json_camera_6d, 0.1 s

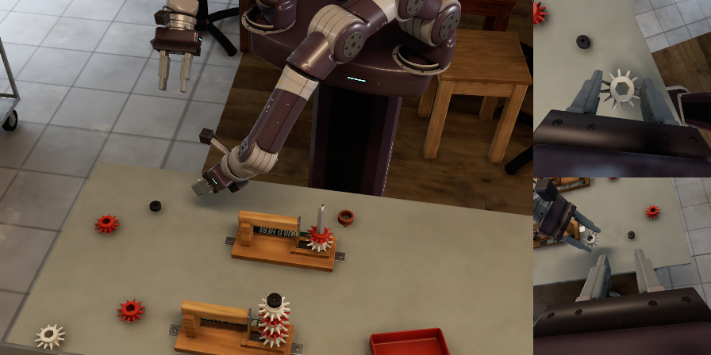R -207 -203 1472, -11 99 3, -99 -12 12, 36. L -129 8 1483, -51 24 83, 65 -53 55, 55. Base. Camera 2001, 1 -71 -71
{"right": {"position": [-0.207, -0.203, 1.472], "rotation": [-0.120, 0.016, -0.993, -0.986, -0.117, 0.118], "gripper": 0.036}, "left": {"position": [-0.129, 0.008, 1.483], "rotation": [-0.571, -0.813, -0.112, 0.646, -0.530, 0.550], "gripper": 0.055}, "base": [0.000, 0.000, 0.000]}

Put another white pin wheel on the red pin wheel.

{"right": {"position": [-0.207, -0.203, 1.472], "rotation": [-0.121, 0.016, -0.993, -0.986, -0.118, 0.118], "gripper": 0.036}, "left": {"position": [-0.115, -0.011, 1.450], "rotation": [-0.648, -0.741, -0.176, 0.519, -0.599, 0.610], "gripper": 0.045}, "base": [0.000, 0.000, 0.000]}
